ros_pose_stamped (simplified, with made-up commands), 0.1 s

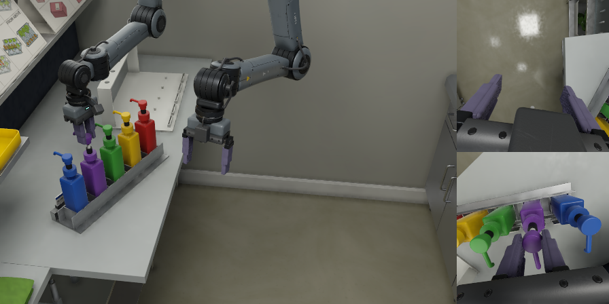R 452 -81 259, 0 0 -100, 95 30 0, 28. L 343 352 359, 16 7 -99, 42 -91 0, 94. Base. Camera 1007 1179 1183, -53 -60 -60, -75 66 1
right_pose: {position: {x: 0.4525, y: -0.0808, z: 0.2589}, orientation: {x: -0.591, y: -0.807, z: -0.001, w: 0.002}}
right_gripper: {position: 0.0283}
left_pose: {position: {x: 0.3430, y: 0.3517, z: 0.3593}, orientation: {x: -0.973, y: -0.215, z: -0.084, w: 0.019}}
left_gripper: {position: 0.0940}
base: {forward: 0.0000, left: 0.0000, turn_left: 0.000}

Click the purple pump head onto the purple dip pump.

right_pose: {position: {x: 0.4517, y: -0.0794, z: 0.2534}, orientation: {x: -0.591, y: -0.807, z: 0.000, w: 0.000}}
right_gripper: {position: 0.0004}
base: {forward: -0.0002, left: 0.0000, turn_left: 0.000}
